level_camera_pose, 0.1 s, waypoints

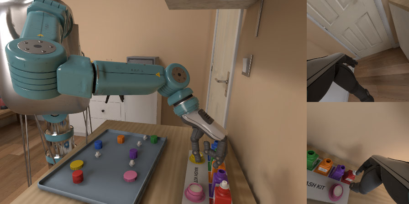R 143 270 400, 0 100 0, 84 0 -54, 17, tips 15 25 124, 15 69 125, 7 44 69. L -276 375 1274, 0 100 0, -93 0 -38, 96, tips 15 12 123, 21 -106 124, 4 -106 125. Base. Camera 419, 1 28 96, 100 -2 0
R536568350500600500584500446017t500500500i500500500m500500500 L431594568500600500407500462096t500500500i500500500m500500500 B500500500

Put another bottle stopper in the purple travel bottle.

R516573368500600500555500416016m500500505
